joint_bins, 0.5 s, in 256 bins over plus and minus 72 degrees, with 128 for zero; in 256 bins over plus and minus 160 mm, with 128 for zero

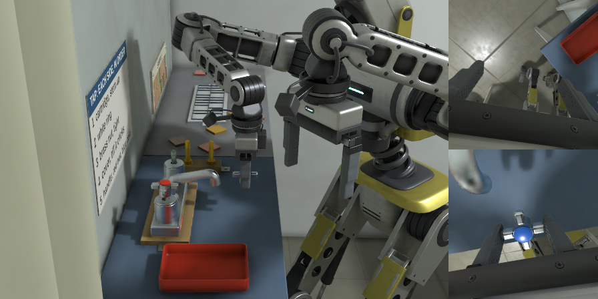R joints 106 37 -106 128 -83 78 -56, 318 -107 84, 0 -1 -100, -58 -82 1, 57. L joints 127 43 -104 73 113 -109 30, 477 292 317, 0 0 -100, 0 -100 0, 110. Torso joints 336. Base. Camera 1023 858 728, -50 -75 -43, -83 56 0

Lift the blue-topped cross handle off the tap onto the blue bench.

116 124 116 126 109 118 134 108 128 128 128 128 128 128 128 255 128 128 128 128
